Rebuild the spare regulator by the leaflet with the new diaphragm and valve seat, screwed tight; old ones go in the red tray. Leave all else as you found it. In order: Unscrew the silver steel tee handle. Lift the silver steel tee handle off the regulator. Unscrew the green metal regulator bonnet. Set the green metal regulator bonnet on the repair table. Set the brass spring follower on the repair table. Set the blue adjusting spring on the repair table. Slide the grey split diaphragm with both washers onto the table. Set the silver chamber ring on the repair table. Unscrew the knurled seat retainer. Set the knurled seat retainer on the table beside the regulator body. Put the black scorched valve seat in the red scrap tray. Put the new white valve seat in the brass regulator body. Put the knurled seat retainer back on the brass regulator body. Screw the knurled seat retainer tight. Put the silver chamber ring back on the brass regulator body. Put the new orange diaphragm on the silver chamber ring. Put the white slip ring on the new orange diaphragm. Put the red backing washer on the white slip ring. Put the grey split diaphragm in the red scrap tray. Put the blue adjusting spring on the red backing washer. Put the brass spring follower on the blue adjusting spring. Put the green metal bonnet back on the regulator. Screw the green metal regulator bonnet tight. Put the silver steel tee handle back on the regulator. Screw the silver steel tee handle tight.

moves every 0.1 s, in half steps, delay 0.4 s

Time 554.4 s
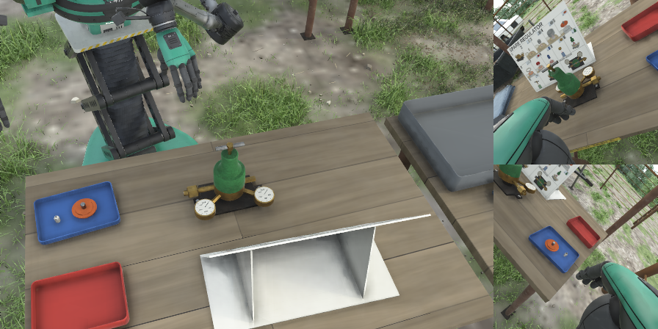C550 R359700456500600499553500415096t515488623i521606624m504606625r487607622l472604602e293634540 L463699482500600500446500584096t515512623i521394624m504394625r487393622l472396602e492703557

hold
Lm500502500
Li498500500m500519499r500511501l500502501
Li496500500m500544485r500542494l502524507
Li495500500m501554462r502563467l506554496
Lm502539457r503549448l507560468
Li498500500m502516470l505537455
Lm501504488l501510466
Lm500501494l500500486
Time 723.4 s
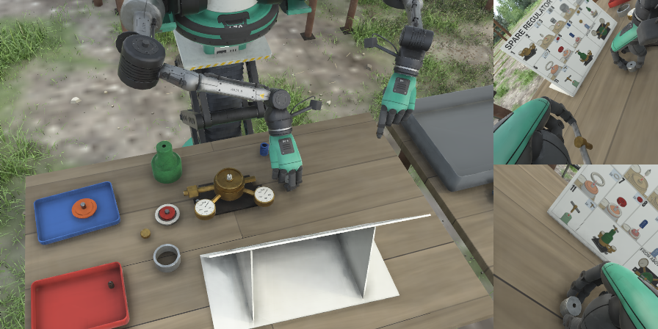C550 R537742440500600500528500404020t514530624i524565625m506565625r490540563l479540556e448668463 L597710464500600500531500595043t515492625i515415625m506455563r490457556l478458551e621675568

R498472500i498491498r500501498l500501498
R500444500r500501498l500501498e494468501
R500414500e490456503
R488402496500492500500t503516495i498490497m500493497r499501499l500501499e471454504
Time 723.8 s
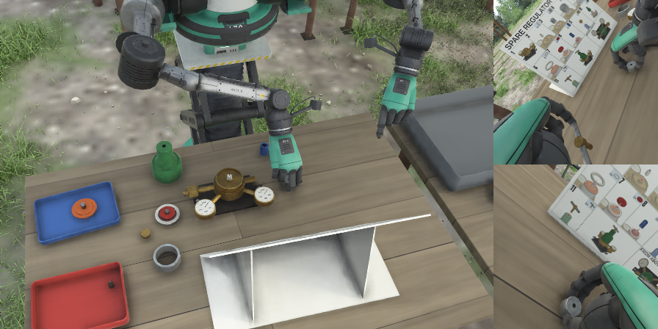C550 R537742440500600500528500404020t514530624i524565626m506565625r490540559l479540554e448668463 L597711464500600500531500595043t515492625i515415625m506455563r490457556l478458551e621675568

R469408491500480500500t503518495m500492497e443456506
R459432488500456500500r500501499
R459460488502428500500r500502499
R459482488502414500500i499489497
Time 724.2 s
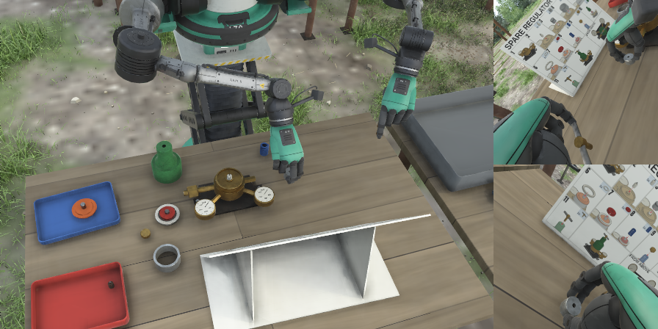C550 R537728440500600500529500404020t514530624i524565626m506565625r490541557l478541552e445660464 L597711464500600500531500595043t515492625i515415625m506455563r490457556l478458551e621676568

R459490488500412500500
R458494486500416498500
R456496485502418498500
R454500485502418498500
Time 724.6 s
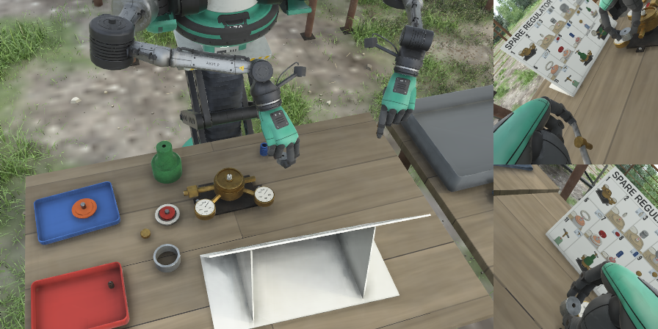C550 R529715437499600500564501423020t515530625i524565626m507564625r490543556l478542551e427658466 L597710464500600500531500595043t515492625i515415625m506455563r490457556l478458551e621676568

R450502483500414498500
R446502482502408500500
R444502484502404500500
R444502484502404500500
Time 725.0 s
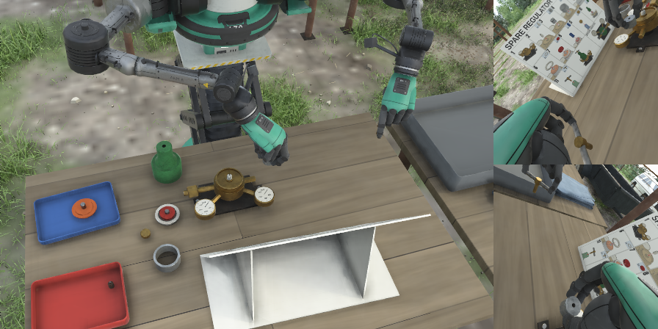C550 R520714435499600500597501475019t515530625i525565626m507564625r490543556l478542551e417665468 L597710464500600500531500595043t515492625i515415625m506455563r490457556l478458551e621676568

R449502487502408500500
R457502490502414500500e565496483
R469510491502438502500e550492489
R479520495502468502500
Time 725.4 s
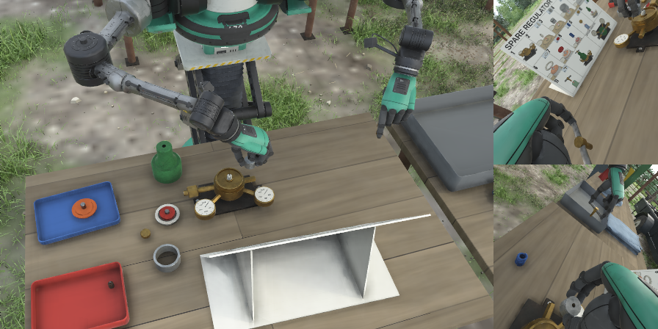C550 R508714431500600499591500542019t515530625i525565626m507564625r490543556l478542551e422672466 L597710464500600500531500595043t515492625i515415625m506455563r490457556l478458551e621676568

R488520498502488502500
hold
hold
hold
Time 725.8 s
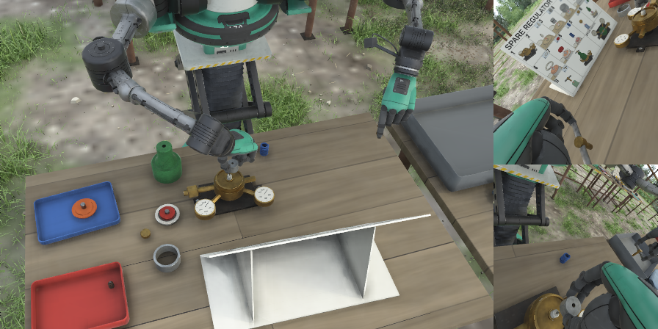C550 R500715428501600500558500582019t515530625i525565626m507564625r490543556l478542551e430672464 L597711464500600500531500595043t515492625i515415625m506455563r490457556l478458551e621676568

R500500502500500502500
R500502500503500507500
R502506500505500509500
R504508501505500507500
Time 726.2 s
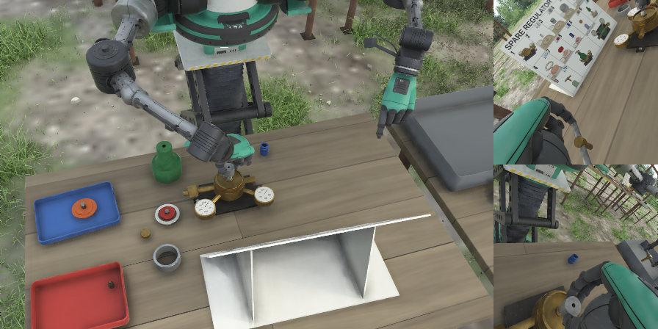C550 R499717428500600500555500583019t515530625i525565626m507564625r490543556l478542551e431672464 L597710464500600500531500595043t515492625i515415625m506455563r490457556l478458551e621676568

R502510500
R500510500
R500510502
R500508502
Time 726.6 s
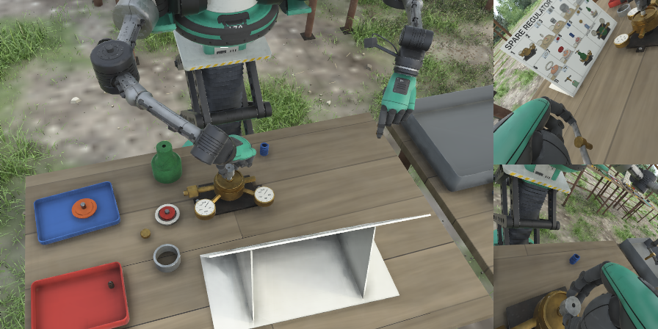C550 R499719428495600503555500583019t515530625i525565626m507564625r490543556l478542551e434673464 L597711464500600500531500595043t515492625i515415625m506455563r490457556l478458551e621676568

R500508500
R500508500
R500510500
R500510502
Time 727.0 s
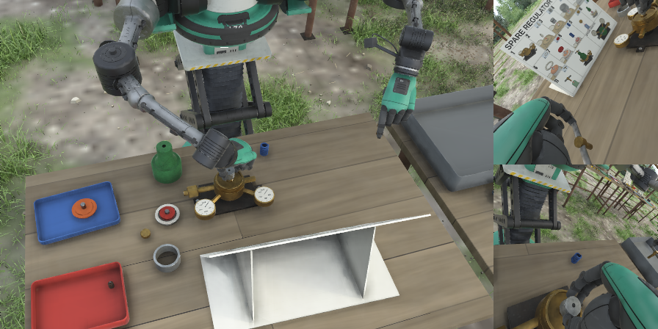C550 R499721428495600503555500583019t515530625i525565626m507564625r490543556l478542551e435674464 L597710464500600500531500595043t515492625i515415625m506455563r490457556l478458551e621676568

R500508502
R500508500
R498510502
R500498500
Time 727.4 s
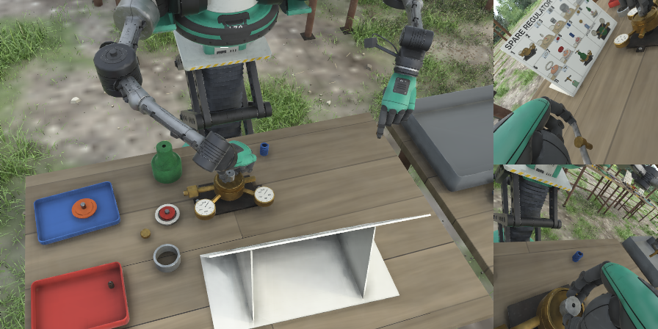C550 R499723428495600503555500583019t515530625i525565626m507564625r490543556l478542551e435675464 L597711464500600500531500595043t515492625i515415625m506455563r490457556l478458551e621676568

R500498500
hold
hold
hold
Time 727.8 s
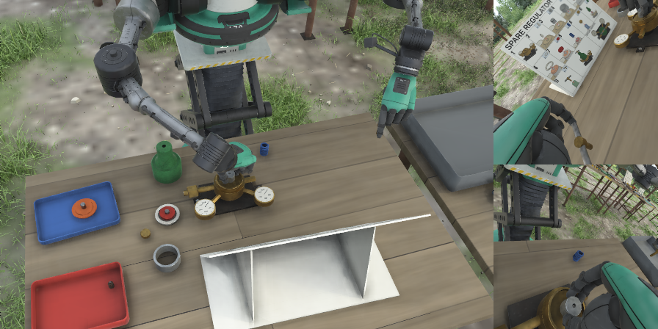C550 R499723428495600503555500583019t515530625i525564626m507564625r490543556l478542551e435675464 L597710464500600500531500595043t515492625i515415625m506455563r490457556l478458551e621676568

hold
R498500500500502500500
R498500502500508502500
R498500502498518502500
R498502500498532500500
R498502502498548500500
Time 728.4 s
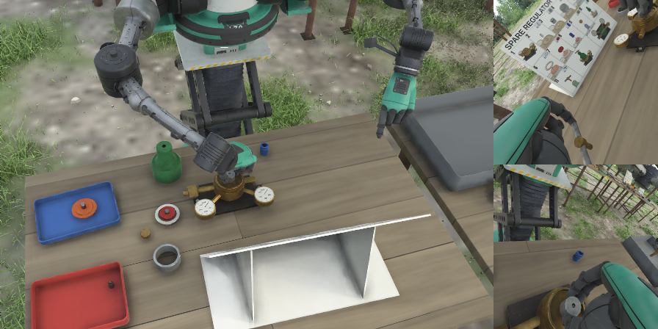C550 R499723428495600503555500583019t515530625i525564626m507564625r490543556l478542551e435675464 L597710464500600500531500595043t515492625i515415625m506455563r490457556l478458551e621676568

R498500502495572503500
R498500502495592503500
R498502502495602503500t505518494m499493497
R497502504493604503500
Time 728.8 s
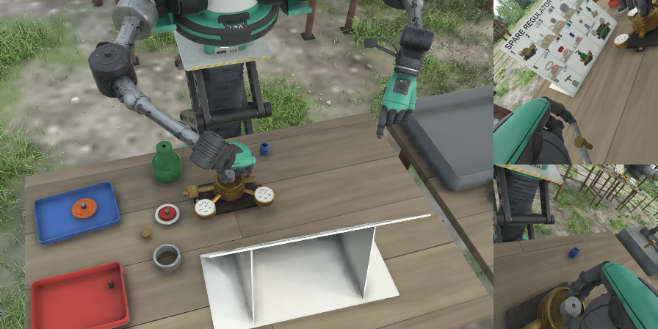C550 R499724428495600503570501572019t514530625i525564626m507564625r490543556l478542551e427676465 L597710464500600500531500595043t515492625i515415625m506455563r490457556l478458551e621676568

R499500504493604503500
R499500504494604501500
R499502504494602501500
R501502504493602503500
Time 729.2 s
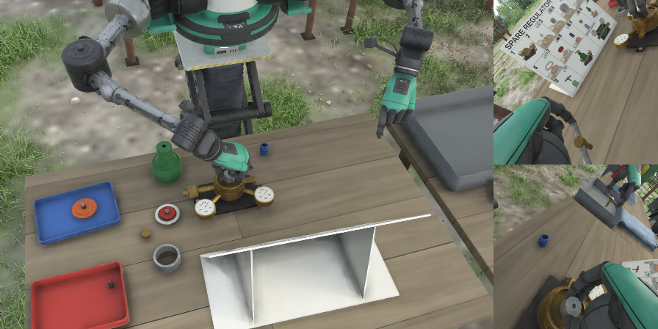C550 R499724428494600503599506512019t515530625i525564626m506564625r490543556l478542551e410675471 L597710464500600500531500595043t515492625i515415625m506455563r490457556l478458551e621676568

R501500504495604503500
R501500504495604503500
R502502502493604505500
R504502503493604505500
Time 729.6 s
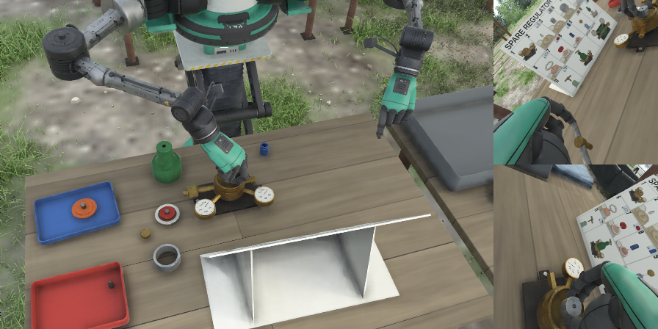C550 R499724429495600503580506440019t515530624i525564626m506564624r490543556l478542551e404671474 L597711464500600500531500595043t515492625i515415625m506455563r490457556l478458551e621676568

R504502503495604505500
R502502500495604505500t504517495i497489496
R502502500495604505500
R502502500495604505500
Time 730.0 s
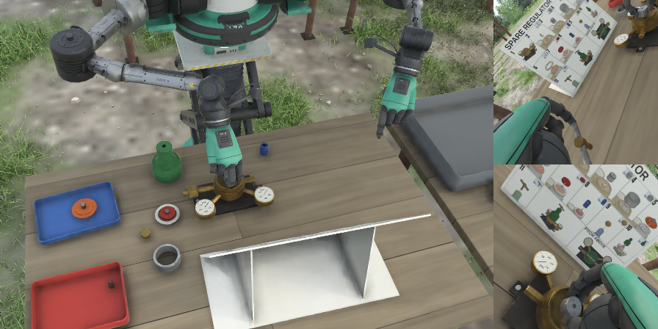C550 R499724429496600503516504401019t515530624i525564626m506564624r490543556l478542551e415671468 L597710464500600500531500595043t515492625i515415625m506455563r490457556l478458551e621676568

R502502500497604508500
R502504500497604508500
R500502500495604505500
R498500500495596505500
